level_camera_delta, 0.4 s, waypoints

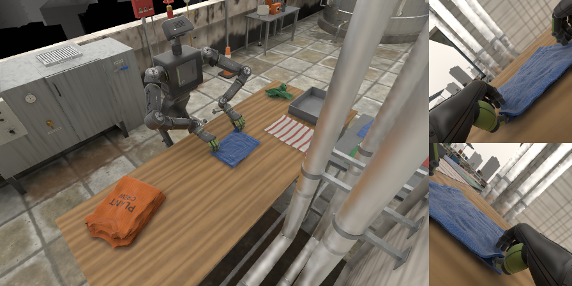R -36 1085 1098, 33 88 -36, 72 -47 -50, 18, tips 15 30 125, 21 63 125, 4 64 125, -13 64 121, -28 66 110. L 128 1080 1287, 33 88 -35, -50 48 72, 19, tips 15 -30 124, 21 -64 125, 4 -64 125, -13 -63 121, -27 -66 109. Base. Camera 1113, -3 68 73, 100 4 0

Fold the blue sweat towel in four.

R483497514501501501503t500498499i500502500m500501500r500502500l500502500 L487498517501499501502t500500500i500500500m500499500r500498500l500498500
